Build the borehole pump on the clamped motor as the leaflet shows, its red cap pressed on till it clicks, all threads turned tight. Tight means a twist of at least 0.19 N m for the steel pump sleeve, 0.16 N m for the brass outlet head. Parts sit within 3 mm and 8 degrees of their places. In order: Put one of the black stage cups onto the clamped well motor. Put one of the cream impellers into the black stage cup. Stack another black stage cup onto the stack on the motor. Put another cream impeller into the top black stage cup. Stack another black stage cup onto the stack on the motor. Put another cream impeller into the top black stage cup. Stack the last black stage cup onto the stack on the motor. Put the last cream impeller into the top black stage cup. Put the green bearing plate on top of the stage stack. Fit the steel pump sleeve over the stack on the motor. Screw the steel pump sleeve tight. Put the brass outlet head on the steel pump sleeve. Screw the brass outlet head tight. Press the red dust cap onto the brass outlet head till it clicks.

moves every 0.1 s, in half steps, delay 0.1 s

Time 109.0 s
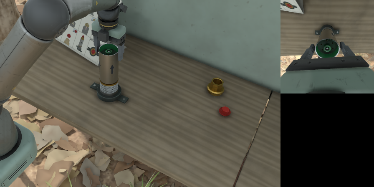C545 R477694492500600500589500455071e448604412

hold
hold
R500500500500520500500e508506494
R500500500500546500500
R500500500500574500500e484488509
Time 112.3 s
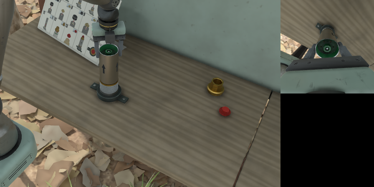C545 R477694492500600500600500509072e420593437

R500500500500578500500e498500502
R500500500500548500500
R500500500500518500500
hold
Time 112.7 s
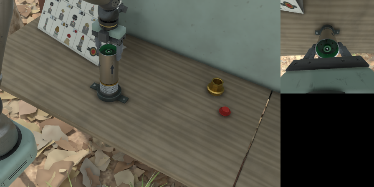C545 R477694492500600500588500453072e419593438

hold
R500500500500500500514
hold
hold
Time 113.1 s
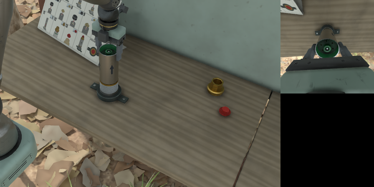C545 R477694492500600500587500452086e419593438

hold
R500500500500492500500
R500500500500468500500
R500500500500442500500
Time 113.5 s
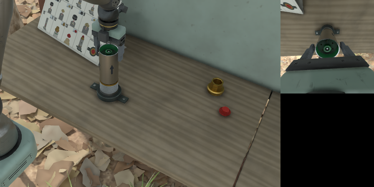C545 R477694492500600500590500457086e419593438

R500500500500418500500
R500500500500404500500
R500500500500400500500
R500500500500398500500
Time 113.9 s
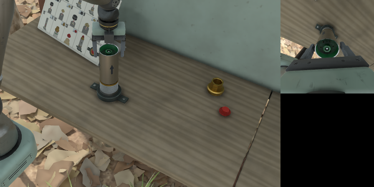C545 R477694492500600500596500528086e420593436

R500500500500396500500
R500500500500396500500
R500500500500398500500e513502485
R500500500500398500500
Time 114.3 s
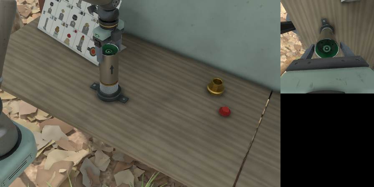C545 R477694492500600500556500583086e422593434

R500500498500398500500
R500500500500398500500
R500500500500398500500
R500500500500398500500
